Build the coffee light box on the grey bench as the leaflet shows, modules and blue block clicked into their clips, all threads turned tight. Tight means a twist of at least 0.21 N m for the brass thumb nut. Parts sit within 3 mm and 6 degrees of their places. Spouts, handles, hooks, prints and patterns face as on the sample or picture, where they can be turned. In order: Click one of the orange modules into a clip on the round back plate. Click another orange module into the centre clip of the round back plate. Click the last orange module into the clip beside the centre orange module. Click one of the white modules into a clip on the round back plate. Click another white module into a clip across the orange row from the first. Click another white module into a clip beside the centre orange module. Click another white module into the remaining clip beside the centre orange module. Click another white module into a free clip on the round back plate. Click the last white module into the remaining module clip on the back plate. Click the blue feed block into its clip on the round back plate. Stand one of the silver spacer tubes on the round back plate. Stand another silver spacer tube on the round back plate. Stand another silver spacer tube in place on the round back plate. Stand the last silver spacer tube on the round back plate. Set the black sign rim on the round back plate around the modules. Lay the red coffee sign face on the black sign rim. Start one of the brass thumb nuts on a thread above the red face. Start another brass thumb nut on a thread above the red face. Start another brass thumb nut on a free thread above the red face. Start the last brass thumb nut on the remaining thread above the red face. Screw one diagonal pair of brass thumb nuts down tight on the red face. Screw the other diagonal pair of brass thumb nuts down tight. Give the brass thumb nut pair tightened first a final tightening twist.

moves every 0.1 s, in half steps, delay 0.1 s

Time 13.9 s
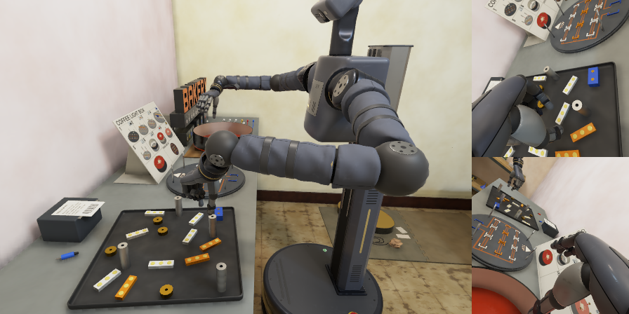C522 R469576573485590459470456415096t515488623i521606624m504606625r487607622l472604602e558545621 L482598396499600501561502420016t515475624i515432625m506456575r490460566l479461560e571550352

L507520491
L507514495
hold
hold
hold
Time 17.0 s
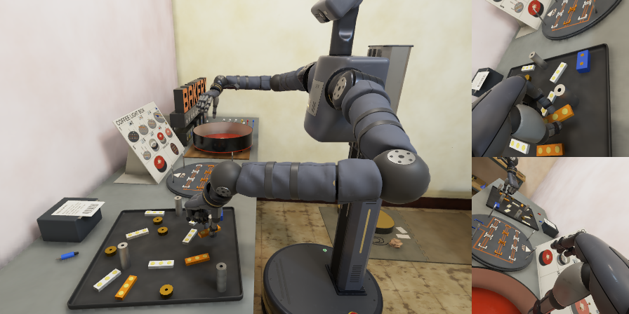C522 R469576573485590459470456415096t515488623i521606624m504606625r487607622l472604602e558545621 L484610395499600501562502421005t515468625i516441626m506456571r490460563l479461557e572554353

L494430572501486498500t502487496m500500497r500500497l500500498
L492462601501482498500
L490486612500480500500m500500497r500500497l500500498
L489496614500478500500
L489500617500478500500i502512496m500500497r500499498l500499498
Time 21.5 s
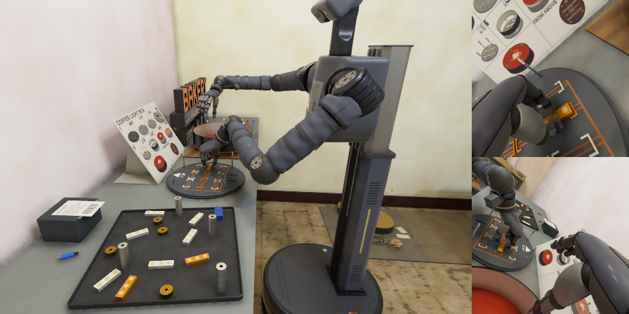C522 R469576573485590459470456415096t515488623i521606624m504606625r487607622l472604602e558545621 L473620514498600500599502484006t517468624i516441626m507455562r490457556l478458551e524588434

L500504500
L500504500t500490497i501508497
Lt500497499i500503499
L500502500t500501500i500499500
L498500499t500502500i500498500
L500498497t501503500i500497500
L501492498t501504500i500496500
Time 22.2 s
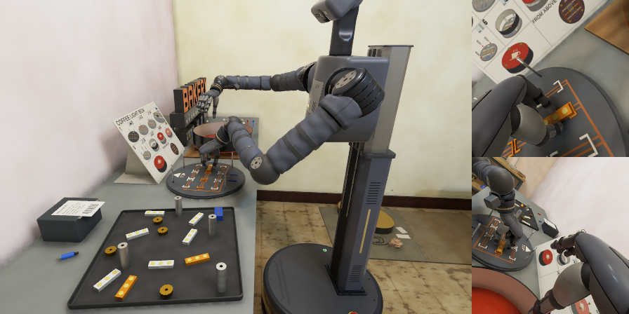C522 R469576574485590459470456415096t515488623i521606624m504606625r487607622l472604602e558545621 L473621514498600500599502484009t516471625i516439625m507455562r490457556l478458551e524588434

L500486500t499494500i500504500m500501512r500503511l501503509
L499484502t498493500i500505500
L500488500i500506500
Lt499494500i500506500r500500502
L500498500t500495500i501505500
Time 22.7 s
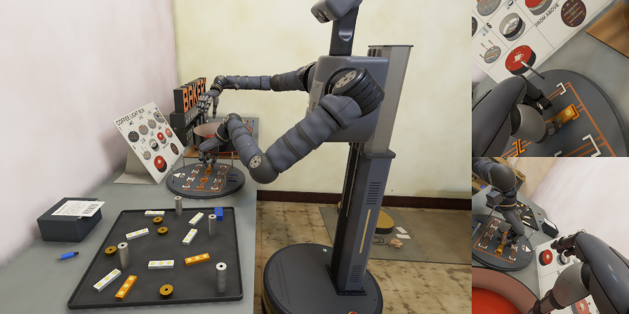C522 R469576574485590459470456415096t515488623i521606624m504606625r487607622l472604602e558545621 L473618514498600501599502484002t515466625i516442626m507456574r490460566l479461560e523587434

Lt500495500i501506500
Lt500494500
Lt500498499
L502504504500496500500t501493498i501507498m500501499r500500499l500500499
L503508510500494500500t501489496i502512496m500500497r500500497l500500497
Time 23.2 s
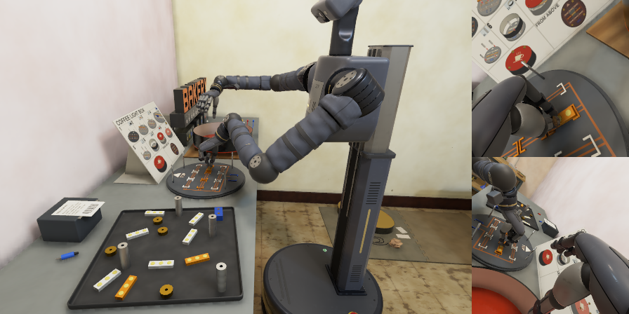C522 R469576574485590459470456415096t515488623i521606624m504606625r487607622l472604602e558545621 L473618514498600500599502485000t515460625i517448626m507456574r490460566l479461560e523587434

L504516508500496500500t501491497i502510497m500500497l501500497
L503522502t501493498i501507498m500500497r500500497
L501528498t501495498i500505498m500500497r500500497l500499498
L498532499t502491497i501509497m500500497
L500534497t503489496i502512495m500500497r500500497l500500498
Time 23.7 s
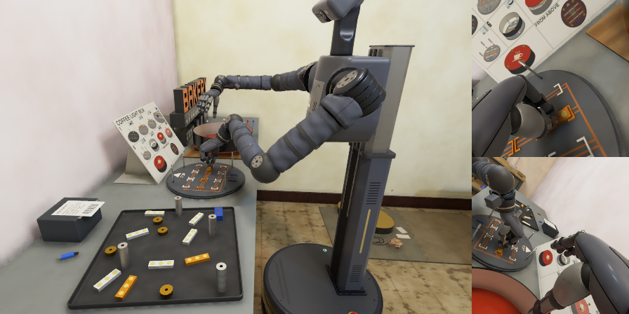C522 R470576573485590459470456415096t515488623i521606624m504606625r487607622l472604602e558545621 L473619515497600501599503487000t512459624i517449625m507456569r490460562l479461556e524588436

Lm500500497r500500497l500499498
Lt504488496m500500497l500499498
Lm500500497r500499498l500499498
L500532497t503488497
L498520499t503495498i500505498m500500501r500500501l501500500
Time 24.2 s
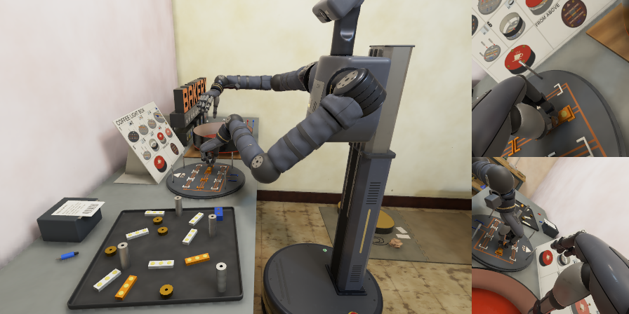C522 R470576573485590459470456415096t515488623i521606624m504606625r487607622l472604602e558545621 L473619515497600502599503487000t513459624i517449625m507456565r491459558l479459553e524588436

L497502498t503507500i499493500m500500506r500501504l501501504
L498466496t503516501i498484500m499499508l500501504
L499424492t501515501i498484500m500500506r499500506e477472497
L502402471502506501500m500500502r499499504l500500502e470466476
L503406441500514500500m500500502r500499503
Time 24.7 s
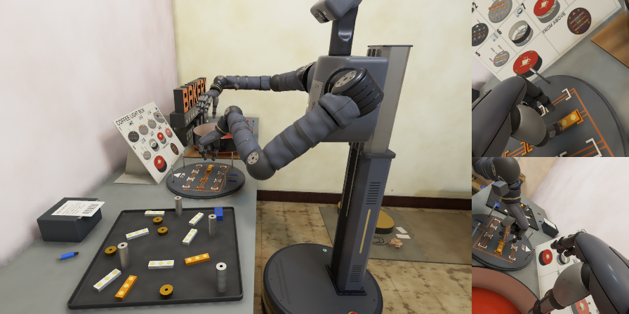C522 R469576574485590459470456415096t515488623i521606624m504606625r487607622l472604602e558545621 L473608514498600501599502487012t515473625i516434625m506456572r490460564l479460556e521585436

L503440410500522500500r500500502l500500502
L502474389500526500500i500499500m500500502
L503494377498528499500
L504500376498530499500l500500501
L504500376500530500500e547480366
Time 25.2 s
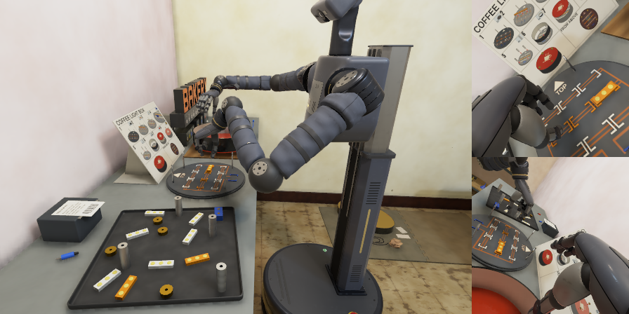C522 R469576573485590459470456415096t515488623i521606624m504606625r487607622l472604602e558545621 L474597486498600501594502465016t515475625i515432625m506456574r490460566l478460559e522582411

L503500377500528500500
L503500377501528498500
L505502378501530498500
L503500377500530500500
L503500377500528500500
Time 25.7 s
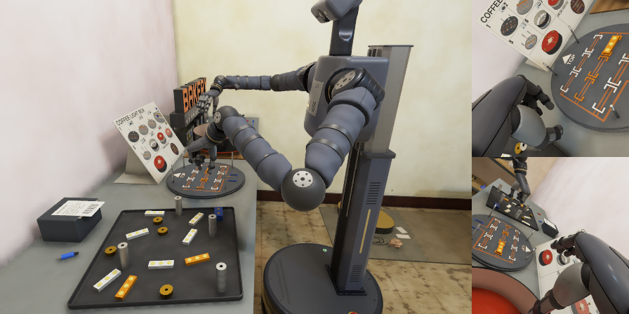C522 R469576573485590459470456415096t515488623i521606624m504606625r487607622l472604602e558545621 L475597452498600502580502440016t515475625i515432625m507456574r490460566l478460559e538574377

L502500379500528500500
L503500380500528500500
L505500378498530499500
L505502378498530499500
L502500379500530500500
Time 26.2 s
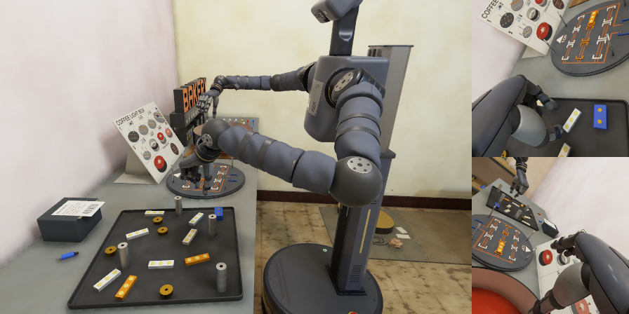C522 R469576573485590459470456415096t515488623i521606624m504606625r487607622l472604602e558545621 L476597418499600502561502421016t515475625i515432625m507456574r490460566l478460559e557560359

L503502380501530498500
L505510381500530500500
L504522388500528500500
L502548417498520499500
L500570452498512499500
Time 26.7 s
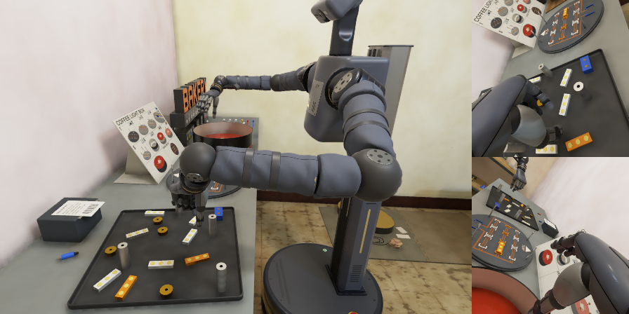C522 R469576573485590459470456415096t515488623i521606624m504606625r487607622l472604602e558545621 L477600386499600503538503408016t515475625i515432625m507456574r490460566l478460559e562555355

L501564480
L501540496
L502518501
L500504503499500502500
L499500502
